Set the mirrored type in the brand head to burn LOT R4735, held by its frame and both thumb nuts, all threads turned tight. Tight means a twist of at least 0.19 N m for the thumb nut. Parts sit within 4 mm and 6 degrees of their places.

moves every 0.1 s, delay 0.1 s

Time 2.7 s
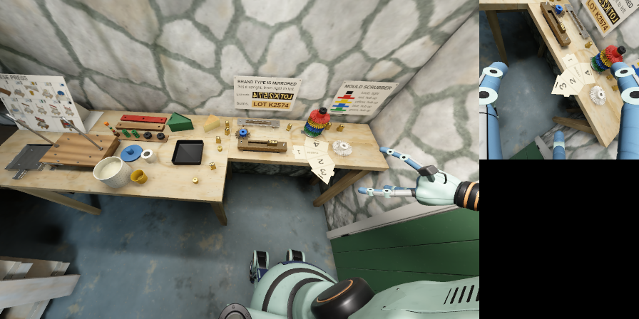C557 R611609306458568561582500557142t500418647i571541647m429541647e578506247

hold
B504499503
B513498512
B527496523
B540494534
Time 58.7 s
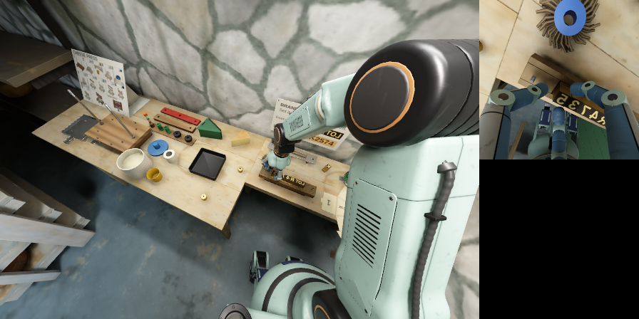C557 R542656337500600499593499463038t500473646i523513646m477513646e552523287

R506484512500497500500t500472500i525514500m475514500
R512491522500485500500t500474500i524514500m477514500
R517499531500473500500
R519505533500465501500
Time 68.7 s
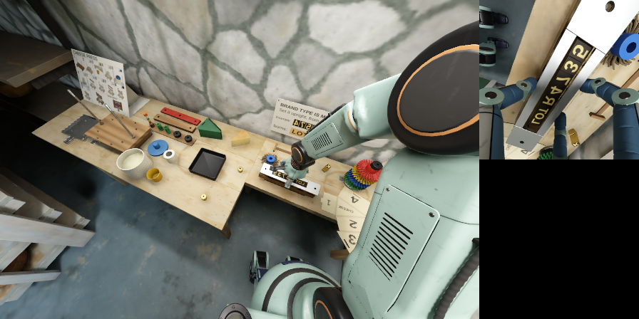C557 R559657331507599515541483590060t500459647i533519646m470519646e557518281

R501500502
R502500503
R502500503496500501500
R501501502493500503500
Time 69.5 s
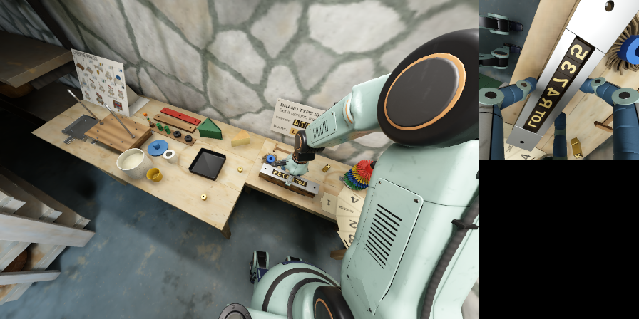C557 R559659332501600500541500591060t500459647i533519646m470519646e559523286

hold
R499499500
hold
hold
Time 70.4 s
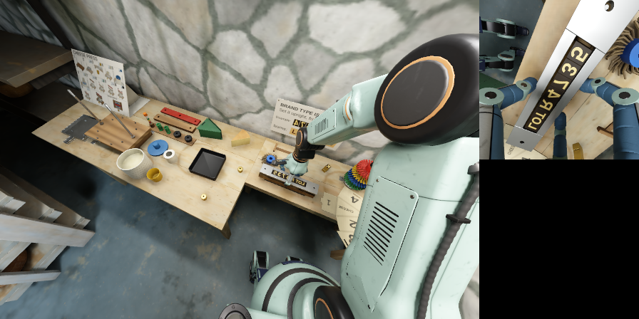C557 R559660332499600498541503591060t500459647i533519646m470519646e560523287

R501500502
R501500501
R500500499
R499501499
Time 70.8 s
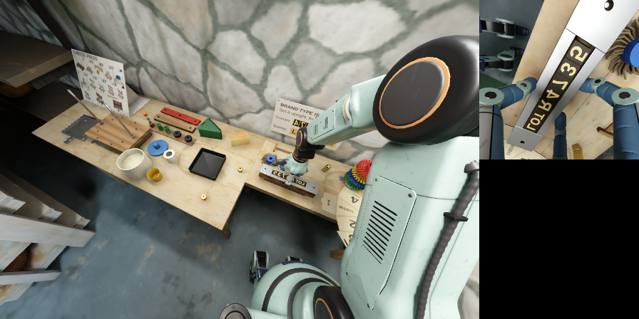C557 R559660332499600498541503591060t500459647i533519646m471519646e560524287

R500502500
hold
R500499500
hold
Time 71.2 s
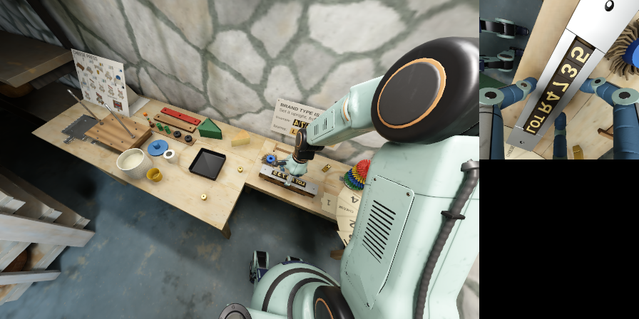C557 R559661332499600498541503591060t500459647i533519646m471519646e560524288

hold
R499501500
R499504500499500499500
R499505500
R499504500
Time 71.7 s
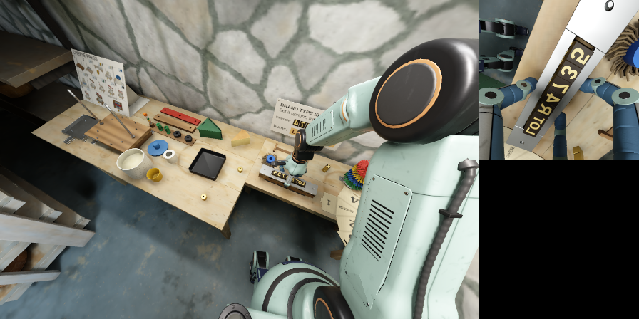C557 R559662332499600497541503591060t500459647i533519646m471519646e559525289

R500503500
R500503500t500516496i499492499m504494499
Rt500505499i500497500m501497500
Rt500499500i501501500m499500500
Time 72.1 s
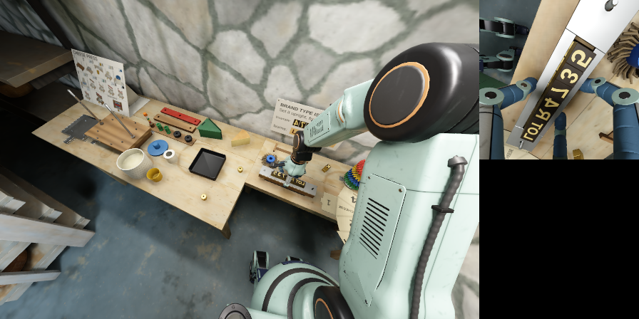C557 R559664332499600497541503591060t500459647i533519646m471520646e559526290

Rt500496500i503501500m497501500
Rt500495500i505502500m495502500
Rt500492499i510504500m487504500
Rt500495500i508504501m488504501
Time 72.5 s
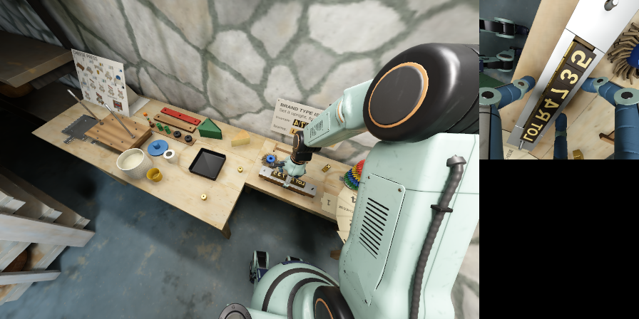C557 R559664332499600497541503591073t500453647i538522646m465523646e559526290

Rt500498500i504503501m492502501
Rt500501500m498500500
R500496500
R500490500
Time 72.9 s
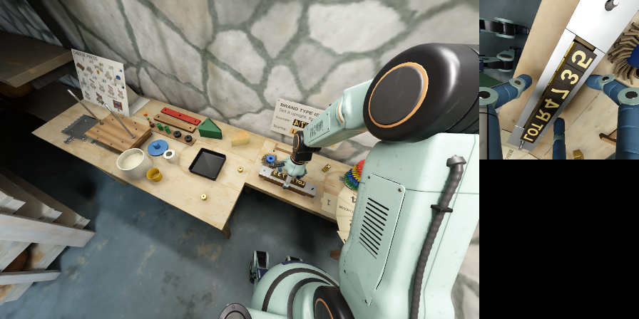C557 R559663332499600497541503591082t500451647i542525647m458524646e559526290

R500483500
R499479500t500506500i495497500m505497501
R493478498500499500500t500512500i490494500m510494501
R484480497500496500500t500512500i490494500m510494500
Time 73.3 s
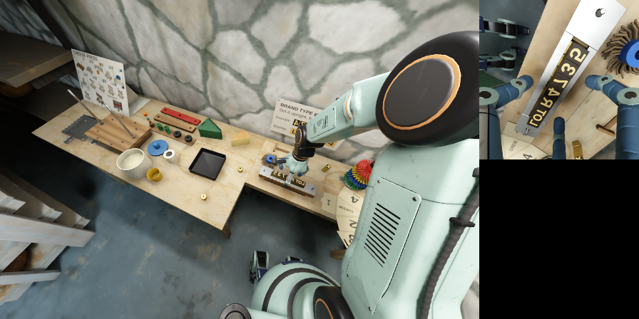C557 R557655332499600497541503591071t500457647i538522647m462522647e559521284

R469486494500486500500t500512500i489493500m511494500
R454492490500475501500t500503499i496498499m504498499
R445497488500464501500t500507498i491494497m509494497
R441500488500456501500t500503499i497498499m503498499
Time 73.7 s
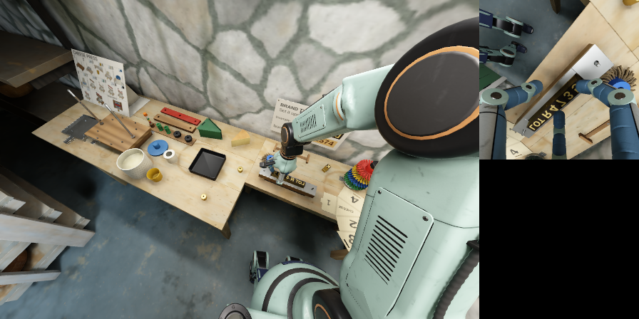C557 R540651328500600497506503600050t500467646i528517646m472516646e551518280

R442502487500451502500t500507499i492495498m508495498
R444502487501449502500t500500501i499500501m501500501
R447502488501448502500t500505499i493496498m507496498
R449502489500449502500t500497501i504502502m496502502
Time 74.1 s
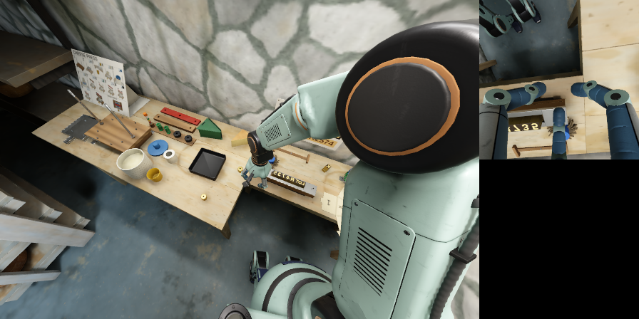C557 R515652322500600499436501577038t500472646i523513645m478513645e540519278

R450501489500449501500
R449501489500448501500i505503502
R448502489500449501500
R448502489500450501500m499501500
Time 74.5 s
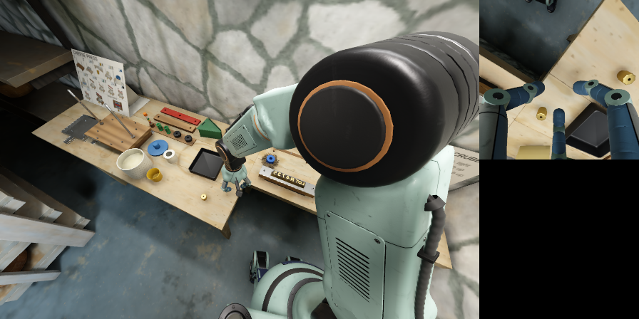C557 R493652317501600499400501510046t500469646i527515647m474515647e529521278

R445503488500450501500
R444507487500452501500
R449516489500458501500
R459524491500466501500
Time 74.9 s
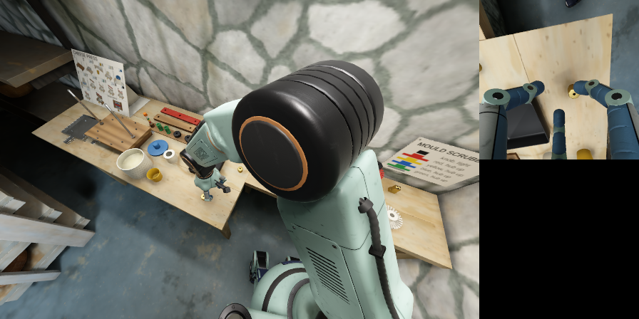C557 R470656312501600500418501442046t500469646i527515647m473516647e515528277

R475527495501478501500
R490525498501488501500
R498515500500495501500
hold
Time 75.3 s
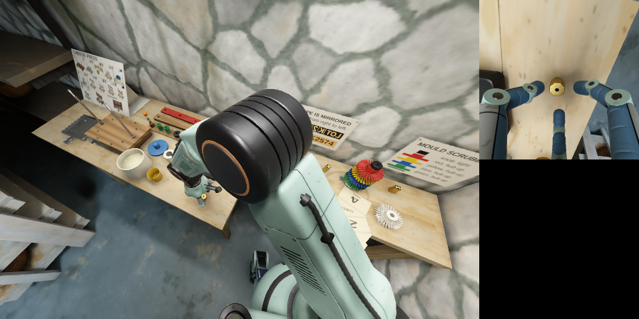C557 R463666310501600500434500425046t500469646i527515647m473516647e508535280

hold
hold
R501506501
R502513503t500505500i495497500m504497500
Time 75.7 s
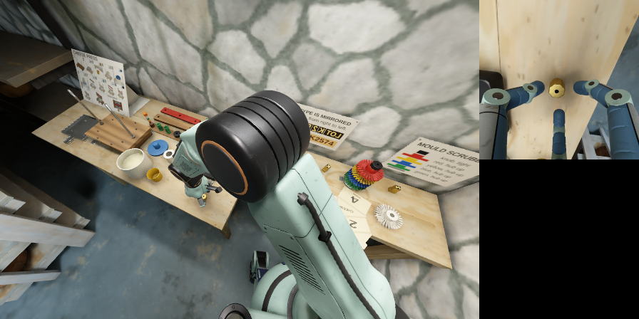C557 R463667310500600500433500425046t500469646i527515647m473516647e507536280

R502515503
R501512501t500505500i495497500m505497500
R500508499t500505500i495497500m505498500
R500505500t500505500i495497500m505498500
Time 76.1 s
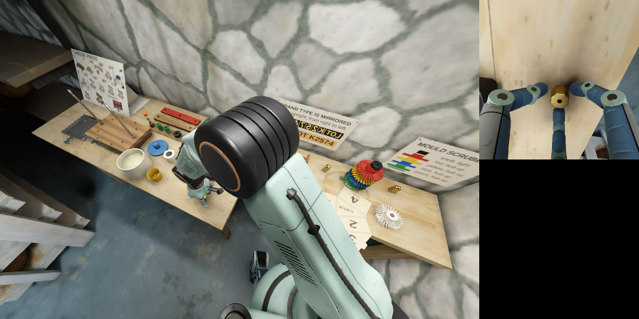C557 R464672311500600500433500425034t500475646i521512647m478512647e506539282

R500502500t500505500i495497500m505497500
Rt500505500i495497500m505497500
Rt500505500i495497500m505497500
R500500500500499500500t500502500i499499499m501500499
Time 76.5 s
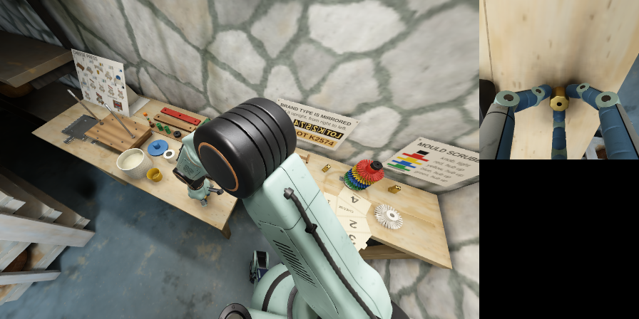C557 R464672311500600500433500425023t500480647i516509647m483510647e506539282

Rt500503498i494497497m506497497
Rt500507496i489494494m511493494
Rt500510495i485492492m515491492
hold
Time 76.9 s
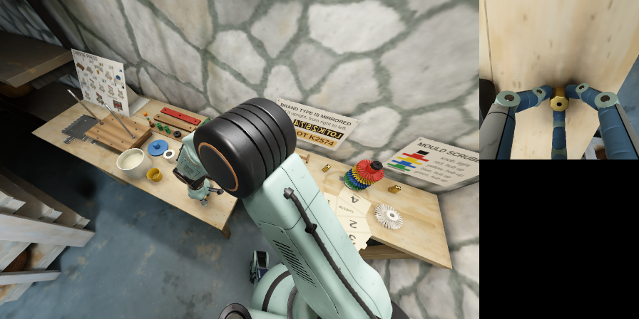C557 R464673311500600500434500425021t500481646i515509646m483509646e506539282

R500498500
R502489500
R505479502500499500500
R515472506500495500500
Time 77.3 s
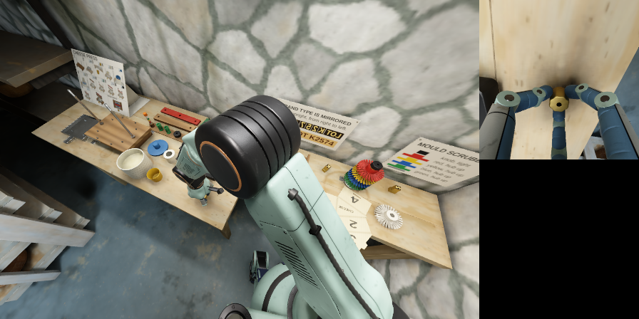C557 R465668311500600500434500425021t500482646i515508646m484509646e508536281

R527470511500491500500
R540476516500487500500
R548483520500484500500
R552488522500482500500
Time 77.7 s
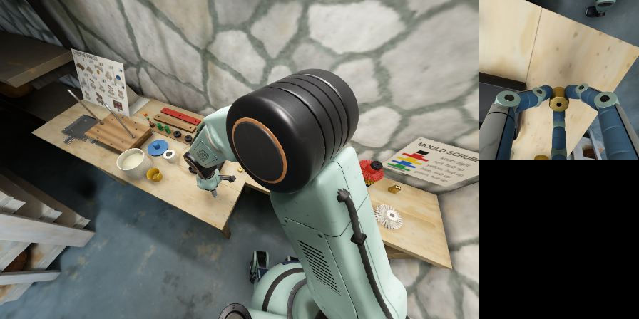C557 R481658318500600500450500414021t500481646i515508646m484509646e521527280

R552492522500481500500
R553493522500479499500
R553492522500479499500
R553492521500480499500
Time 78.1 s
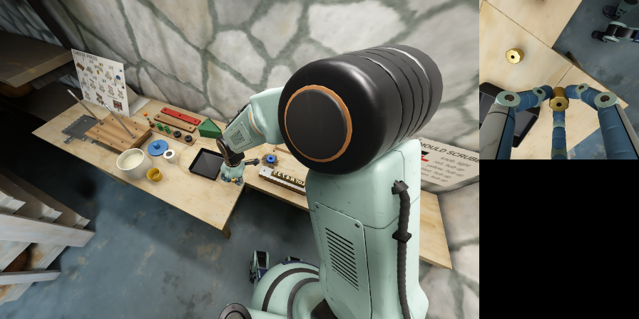C557 R503654328499600500477500403021t500481646i515508646m484509646e534523283

R551492521500482499500
R548494520500485499500
R542496518500488500500
R532500513500492500500
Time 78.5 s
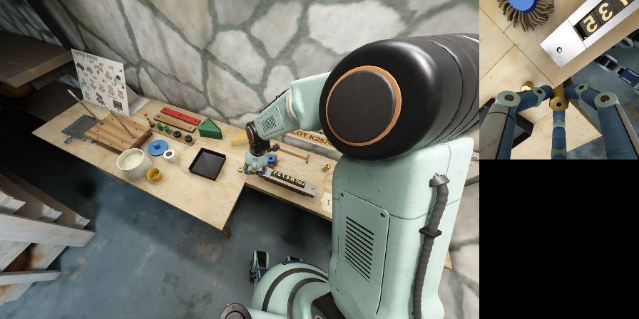C557 R524652336499600500500500400021t500482646i515508646m484509646e544522284

R521504509501495499500
R511504505
hold
hold
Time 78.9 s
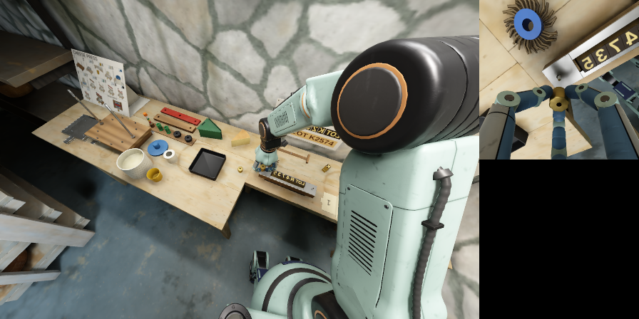C557 R530653339500600500504500400021t500481646i515508646m484509646e546523286

hold
hold
R505502502
R509504504
R508505504
